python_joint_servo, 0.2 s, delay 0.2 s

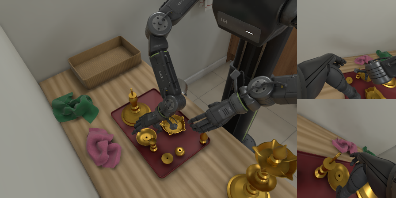R joints 76 -1 -125 67 48 -72 127, 560 -18 901, 6 -3 -100, 82 -57 6, 81, tips 13 2 99, 20 109 93, 4 82 98, -11 73 92, -22 63 80. L joints -62 116 34 133 12 -27 138, 451 152 1110, 6 -64 -77, -100 -9 0, 81, tips 13 10 103, 18 -89 104, 3 -89 105, -11 -90 102, -24 -88 86. Torso joints 881. Base. Camera 815 431 1696, -34 -57 -75, -80 59 -8
right.servo_j([1.323, -0.018, -2.185, 1.164, 0.846, -1.253, 2.224])
right.gripper.move(0.081)
right.move_thumb(0.013, 0.002, 0.099)
right.move_index(0.020, 0.109, 0.093)
right.move_middle(0.004, 0.082, 0.098)
right.move_ring(-0.011, 0.073, 0.092)
right.move_little(-0.022, 0.063, 0.080)
left.servo_j([-1.078, 2.028, 0.593, 2.316, 0.212, -0.468, 2.402])
left.gripper.move(0.081)
left.move_thumb(0.013, 0.010, 0.103)
left.move_index(0.018, -0.089, 0.104)
left.move_middle(0.003, -0.089, 0.105)
left.move_ring(-0.011, -0.090, 0.102)
left.move_little(-0.024, -0.088, 0.086)
torso.move(0.881)
base.move(0.000, 0.000, 0.000)

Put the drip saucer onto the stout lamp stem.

right.servo_j([1.259, -0.024, -2.153, 1.100, 0.797, -1.246, 2.198])
right.move_index(0.021, 0.109, 0.093)
right.move_middle(0.004, 0.091, 0.100)
right.move_ring(-0.011, 0.082, 0.095)
right.move_little(-0.022, 0.070, 0.084)
left.servo_j([-1.084, 2.027, 0.595, 2.315, 0.208, -0.467, 2.403])
torso.move(0.882)
